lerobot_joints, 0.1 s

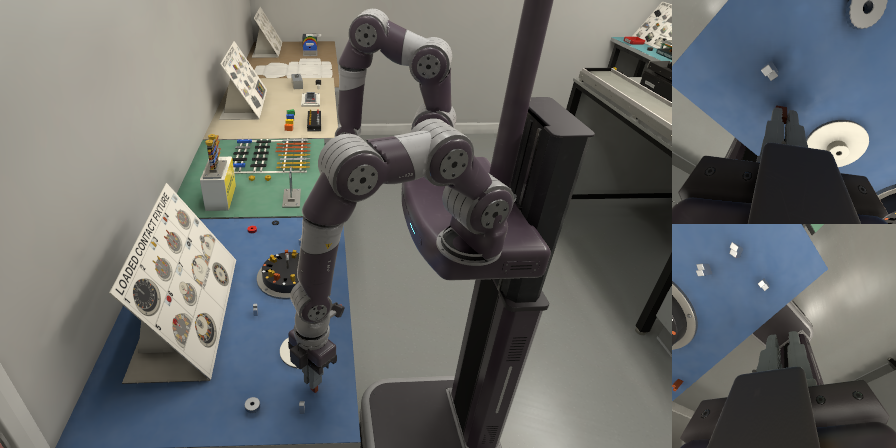R joints 19 9 47 120 -3 4 16, 276 -261 122, -1 0 -100, -52 -85 1, 14. L joints 19 41 36 94 0 8 22, 388 302 35, 1 0 -100, 66 -75 0, 7. Torso joints 836. Base. Camera 374 963 877, -4 -83 -56, -100 5 0
{"right_j1.pos": 18.5, "right_j2.pos": 9.1, "right_j3.pos": 47.3, "right_j4.pos": 120.1, "right_j5.pos": -3.3, "right_j6.pos": 3.6, "right_j7.pos": 16.0, "right_grip.pos": 15, "left_j1.pos": 19.2, "left_j2.pos": 41.0, "left_j3.pos": 36.0, "left_j4.pos": 94.0, "left_j5.pos": 0.4, "left_j6.pos": 8.4, "left_j7.pos": 21.7, "left_grip.pos": 8, "t1.pos": 835.5, "forward.pos": 0.0, "left.pos": 0.0, "turn_left.pos": 0.0}

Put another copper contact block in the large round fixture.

{"right_j1.pos": 18.6, "right_j2.pos": 9.1, "right_j3.pos": 47.4, "right_j4.pos": 120.2, "right_j5.pos": -3.3, "right_j6.pos": 3.5, "right_j7.pos": 16.0, "right_grip.pos": 15, "left_j1.pos": 17.6, "left_j2.pos": 38.6, "left_j3.pos": 35.6, "left_j4.pos": 95.7, "left_j5.pos": 0.1, "left_j6.pos": 9.4, "left_j7.pos": 24.1, "left_grip.pos": 0, "t1.pos": 835.6, "forward.pos": 0.0, "left.pos": 0.0, "turn_left.pos": 0.0}
